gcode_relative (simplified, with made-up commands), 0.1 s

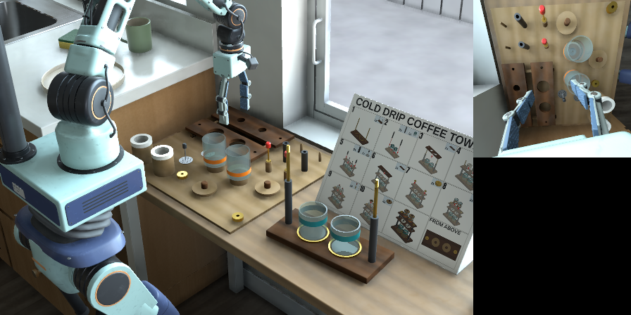R 532 69 904, -1 0 -100, -98 -22 1, 89. Base. Camera -690 -1292 1881, 57 63 -53, 73 -69 -4

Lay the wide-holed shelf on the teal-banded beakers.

G91 G1 X6.3 Y20.1 Z-11.7 A-0.1 B-0.1 C-2.6 S90.2
